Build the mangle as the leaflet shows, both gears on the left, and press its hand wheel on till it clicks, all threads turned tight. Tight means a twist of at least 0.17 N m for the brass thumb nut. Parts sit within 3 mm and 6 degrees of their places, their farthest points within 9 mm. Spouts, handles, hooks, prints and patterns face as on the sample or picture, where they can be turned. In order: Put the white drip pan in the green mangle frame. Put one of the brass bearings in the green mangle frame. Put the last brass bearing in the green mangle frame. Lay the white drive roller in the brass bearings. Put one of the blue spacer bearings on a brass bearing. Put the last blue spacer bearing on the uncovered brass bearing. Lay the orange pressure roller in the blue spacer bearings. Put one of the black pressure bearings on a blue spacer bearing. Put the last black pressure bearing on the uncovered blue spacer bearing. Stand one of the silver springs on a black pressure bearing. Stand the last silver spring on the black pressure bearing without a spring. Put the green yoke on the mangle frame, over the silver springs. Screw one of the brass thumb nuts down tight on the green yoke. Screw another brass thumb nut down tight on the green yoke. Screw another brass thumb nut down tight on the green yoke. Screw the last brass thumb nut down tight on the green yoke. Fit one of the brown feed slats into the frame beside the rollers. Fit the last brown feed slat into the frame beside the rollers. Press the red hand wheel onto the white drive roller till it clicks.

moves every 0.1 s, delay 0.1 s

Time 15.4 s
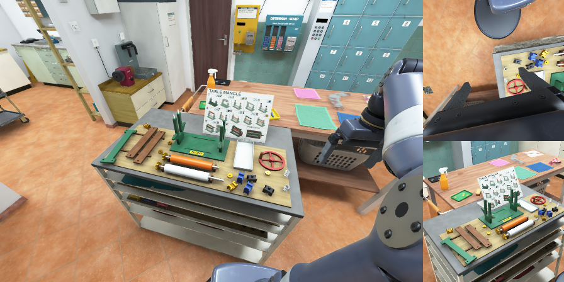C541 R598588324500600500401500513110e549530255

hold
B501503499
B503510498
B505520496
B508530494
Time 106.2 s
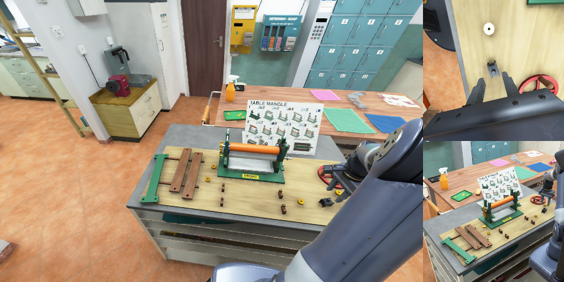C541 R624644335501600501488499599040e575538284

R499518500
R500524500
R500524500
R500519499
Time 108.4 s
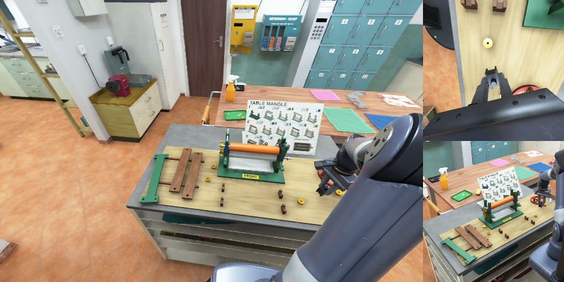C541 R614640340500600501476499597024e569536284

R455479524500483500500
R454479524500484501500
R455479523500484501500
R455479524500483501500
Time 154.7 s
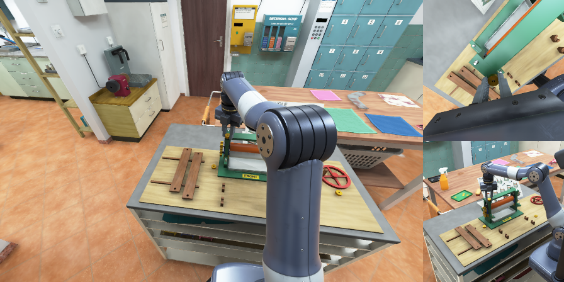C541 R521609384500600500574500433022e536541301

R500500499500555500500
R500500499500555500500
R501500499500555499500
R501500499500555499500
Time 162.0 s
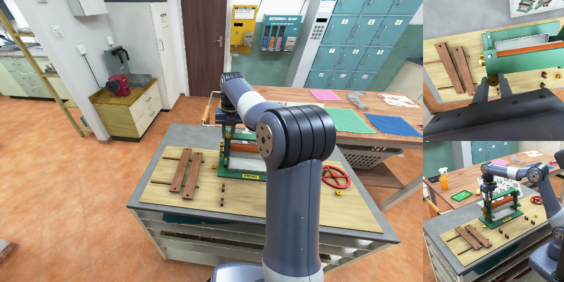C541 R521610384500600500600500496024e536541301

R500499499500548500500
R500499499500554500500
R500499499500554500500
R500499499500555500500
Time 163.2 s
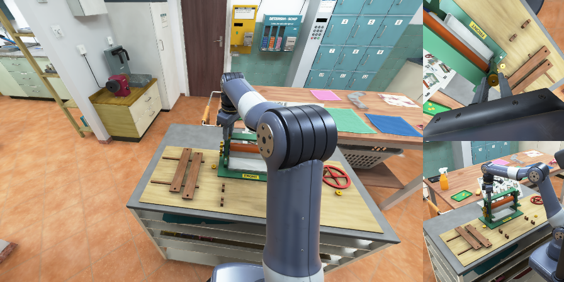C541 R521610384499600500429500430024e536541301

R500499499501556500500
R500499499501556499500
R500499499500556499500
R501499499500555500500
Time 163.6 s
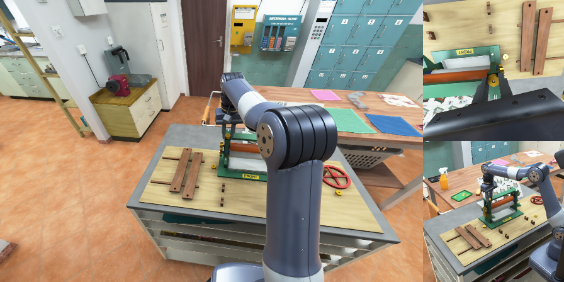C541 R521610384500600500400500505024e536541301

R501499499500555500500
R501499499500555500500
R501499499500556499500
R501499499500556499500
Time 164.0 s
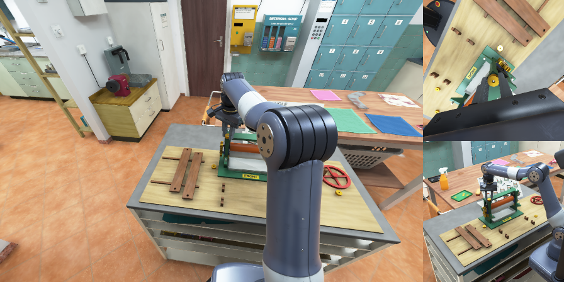C541 R521610384499600500436499577024e536541301

R501499499500555500500
R501499499500556500500
R501499499500555500500
R501499499500555500500
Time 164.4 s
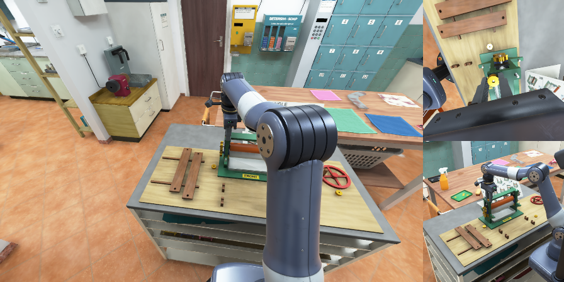C541 R521610384500600500514500599024e536541301

R501499499500555500500
R501499499500551500500
R501499499500544500500
R501499499500530500500
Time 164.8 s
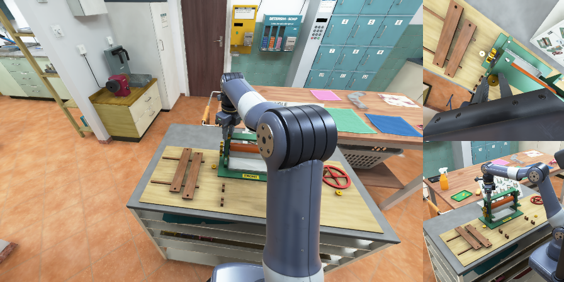C541 R521610384500600500581500558024e537541301

R501499499500514500500
hold
hold
R501499499500500500510
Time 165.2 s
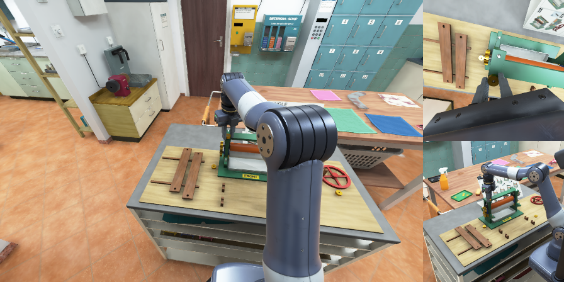C541 R521610384500600500594500534024e536541301

R501499499500500500507
hold
hold
R500499498500497500500
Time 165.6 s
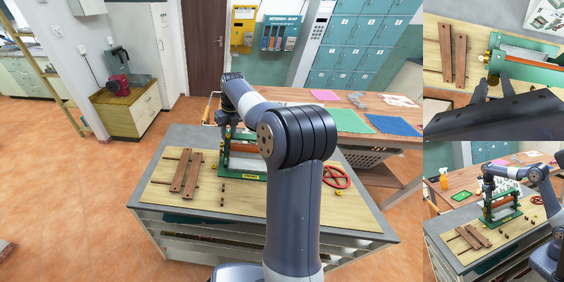C541 R521610384500600500594500534031e536541301

R500499498500484500500
R501499499500470500500
R501499499500457500500
R501499499500449500500
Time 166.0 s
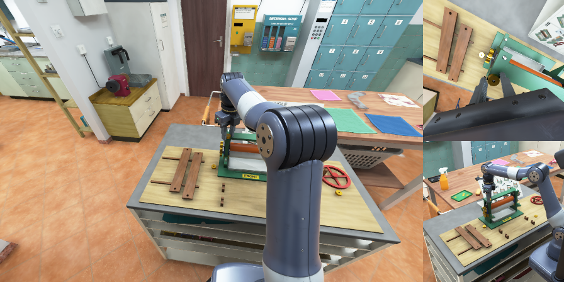C541 R521610384500600500579500561031e536541301

R500499499500445500500
R501499499500445500500
R501500499500445500500
R501500499500445500500
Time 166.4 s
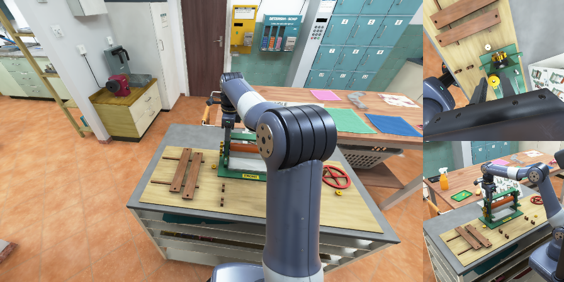C541 R521610384500600500509500600031e536541301

R501499499500445500500
R501499499500444500500
R501499499499445500500
R501499499499445500500
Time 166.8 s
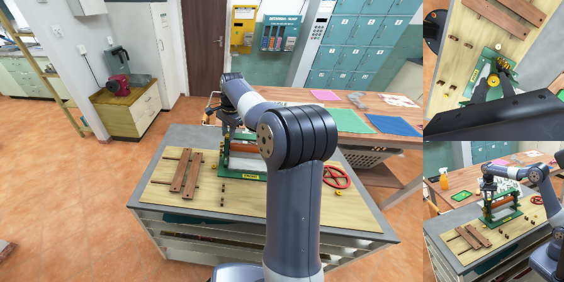C541 R521610384500600501433500574031e536541301

R500499499500444501500
R500499499500444501500
R501499499500445500500
R501500499500444500500
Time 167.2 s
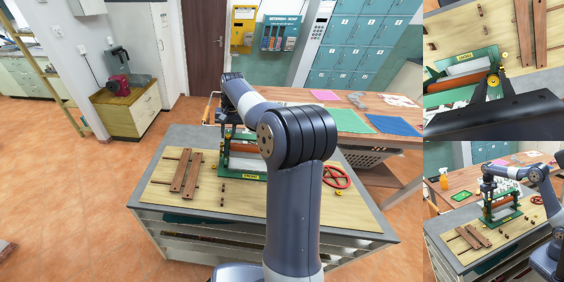C541 R521610384500600500400500500031e536541301

R501500499500445500500
R501499499500444500500
R501499499500445500500
R501499499500445500500
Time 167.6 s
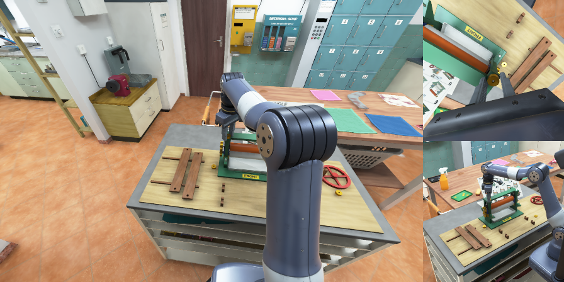C541 R521610384500600500432500426031e536541301

R500499499500445500500
R500499499500445500500
R501499499500444500500
R501499499500444500500
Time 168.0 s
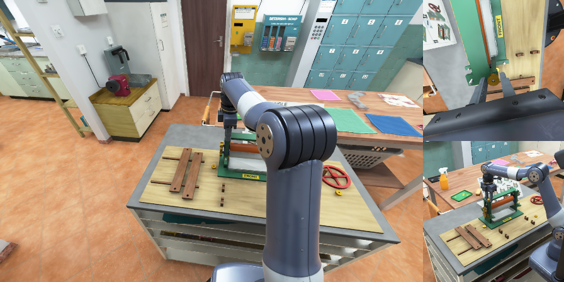C541 R521610384500600500509500400031e536541301

R501499499500445500500
R501500499500445501500
R501500499500445501500
R501499499500445500500
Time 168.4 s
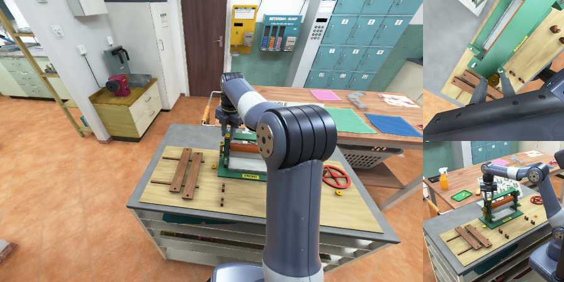C541 R521610384499600500579500439031e536541301

R500499499500453500500
R500499499500463500500
R501499499500479500500
hold
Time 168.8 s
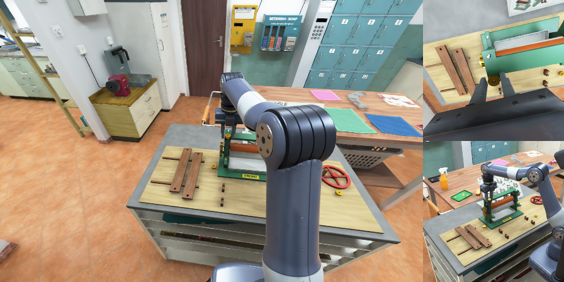C541 R521610384500600500600500499031e536541301

hold
R501500499500500500487
hold
hold
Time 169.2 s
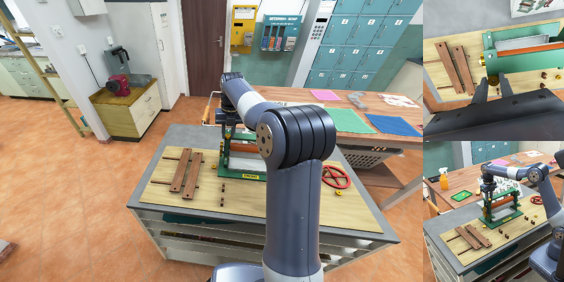C541 R521610384500600500600500501024e536541301

hold
R500499499501503500500
R500499499501515500492
R500499499500530500500
R500499498500543500504
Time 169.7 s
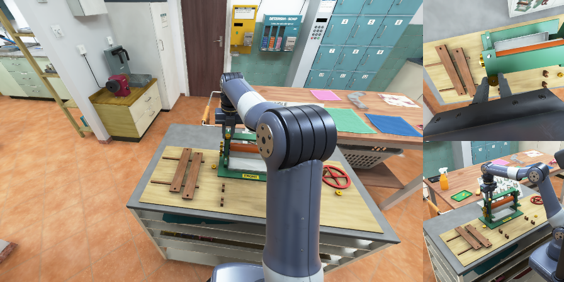C541 R521610384500600500600500492022e536541301

R500499498500551500500
R500499499500554500500
R500499499500555500500
R500499499500554500500
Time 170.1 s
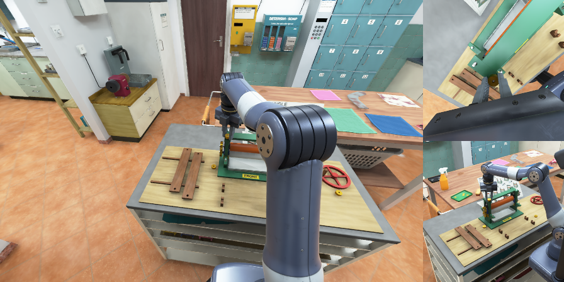C541 R521610384500600500569500428022e536541301

R500499499500556500500
R500499499500556500500
R500499499500556500500
R500499499500555500500
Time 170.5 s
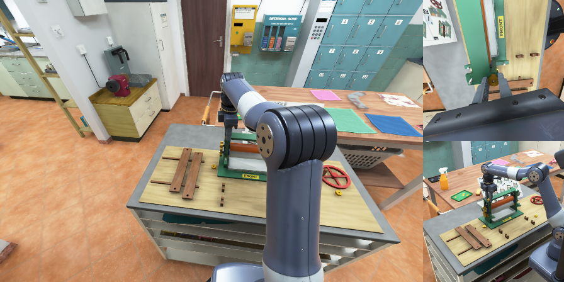C541 R521610384500600500493500400022e536541301

R500499499500555500500
R500499499500556500500
R500499499500555500500
R500499499500555500500
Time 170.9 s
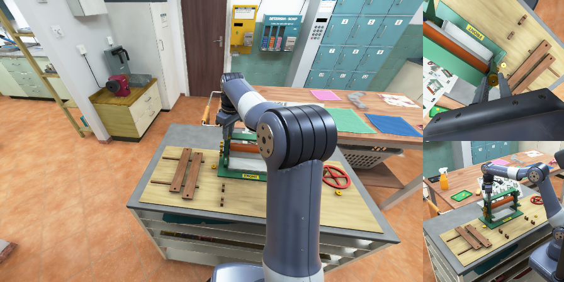C541 R521610384499600500422500438022e536541301

R500499499500555500500
R500499499500555499500
R500499499500556499500
R501499499500556500500
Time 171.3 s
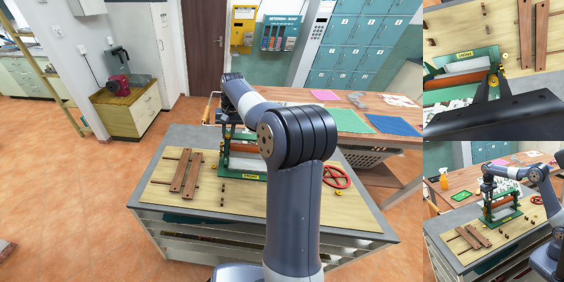C541 R521610384500600500401500515022e536541301

R501499499500555500500
R501499499500555500500
R501499499500556500500
R501499499500555499500
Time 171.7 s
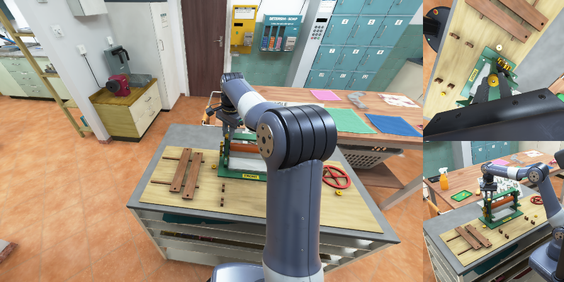C541 R521610384500600500445500583022e536541301

R501499499500555499500
R501499499500556500500
R501499499500555500500
R501499499500555500500
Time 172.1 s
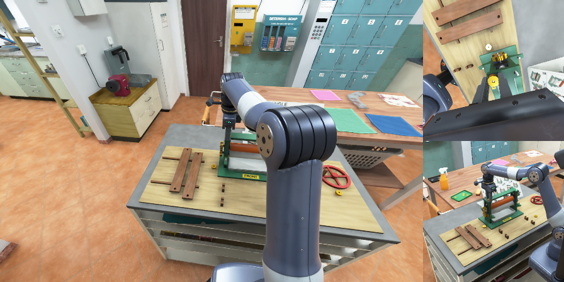C541 R521610384500600500525500597022e536541301

R501499499500554500500
R501499499500548499500
R501499499500538499500
R501499499500522500500
